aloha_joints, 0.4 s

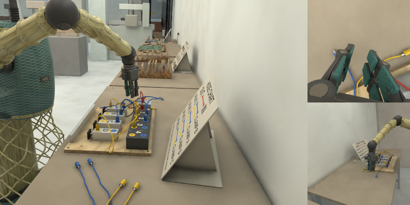R joints 116 4 66 104 -70 -58 24, 596 240 75, 5 12 -99, 92 -40 0, 30. Torso joints 583. Base. Camera 1202 -1001 501, -33 88 -33, 93 36 3
[2.030, 0.072, 1.155, 1.815, -1.228, -1.007, 0.415, 0.27, 0.583, 0.000, 0.000, 0.000]

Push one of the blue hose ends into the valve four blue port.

[2.115, 0.012, 1.079, 1.831, -1.201, -0.966, 1.008, 0.27, 0.584, 0.000, 0.000, 0.000]
